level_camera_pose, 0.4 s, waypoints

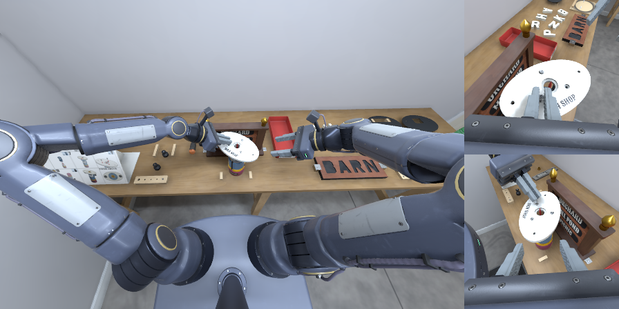R 162 449 334, -73 62 29, 37 0 93, 60. L -18 489 393, 72 64 29, 37 0 -93, 8. Base. Head -3 56. Camera 729, 0 83 55, 100 0 0
R541612334427562529537500593060 L496622348572564529537500407008 B500500500 E500500

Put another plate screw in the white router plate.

L495624348580551532537500407000
